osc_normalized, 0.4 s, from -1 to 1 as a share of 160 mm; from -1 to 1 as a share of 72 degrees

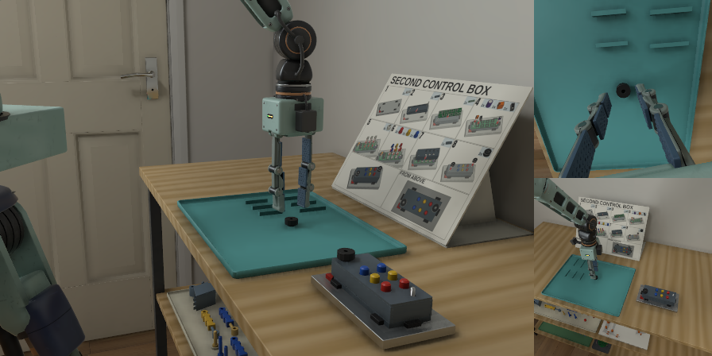R 470 302 59, 0 0 -100, 67 75 -1, 42. Base. Camera 708 -655 338, -28 93 -24, 96 29 0

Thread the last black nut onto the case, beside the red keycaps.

[0.002, -0.003, -0.045, 0.000, 0.000, 0.000, 0.39, 0.000, 0.000, 0.000]
